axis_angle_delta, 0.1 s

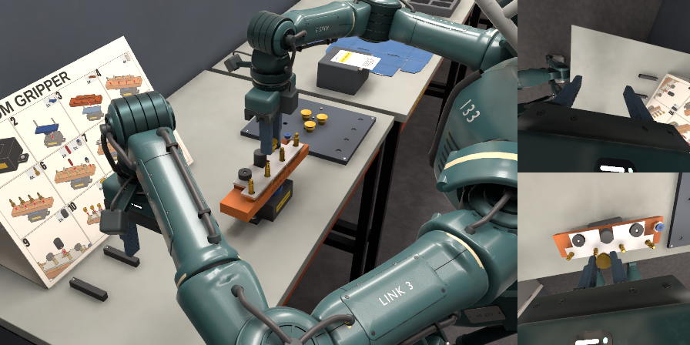R 442 12 145, -1 -1 -100, 3 -100 1, 24. L 435 362 171, 1 2 -100, 100 -2 1, 76. Base. Camera 76 758 699, 37 -71 -60, -89 -46 0

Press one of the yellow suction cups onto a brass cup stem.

right position: -0.4 1.6 -0.5; rotation: 0.25 -0.09 -0.96 1.2; gripper: 0.0
left position: 0.0 0.0 0.0
base: 0.0 0.0 0.0
